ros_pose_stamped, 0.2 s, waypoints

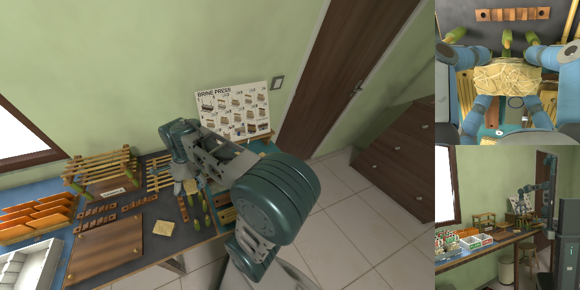R 240 430 188, 0 0 -100, 100 7 0, 64, tips 0 -41 157, 42 0 158, 0 42 158, -42 0 158. Base. Head 25 45. Camera 13 198 707, 64 30 -71, 42 -91 0
pose: {position: {x: 0.2400, y: 0.4305, z: 0.1876}, orientation: {x: -0.682, y: -0.731, z: 0.001, w: 0.001}}
gripper: {position: 0.0644}
thumb: {thumb_x: 0.0000, thumb_y: -0.0410, thumb_z: 0.1574}
index: {index_x: 0.0423, index_y: 0.0000, index_z: 0.1577}
middle: {middle_x: 0.0000, middle_y: 0.0424, middle_z: 0.1579}
ring: {ring_x: -0.0419, ring_y: 0.0000, ring_z: 0.1581}
base: {forward: 0.0000, left: 0.0000, turn_left: 0.000}
head: {pan: 0.437, tilt: 0.784}

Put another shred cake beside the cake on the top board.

pose: {position: {x: 0.2708, y: 0.3968, z: 0.1899}, orientation: {x: -0.816, y: -0.579, z: 0.001, w: 0.001}}
gripper: {position: 0.0492}
thumb: {thumb_x: 0.0000, thumb_y: -0.0389, thumb_z: 0.1569}
index: {index_x: 0.0387, index_y: 0.0000, index_z: 0.1568}
middle: {middle_x: 0.0000, middle_y: 0.0386, middle_z: 0.1574}
ring: {ring_x: -0.0384, ring_y: 0.0000, ring_z: 0.1575}
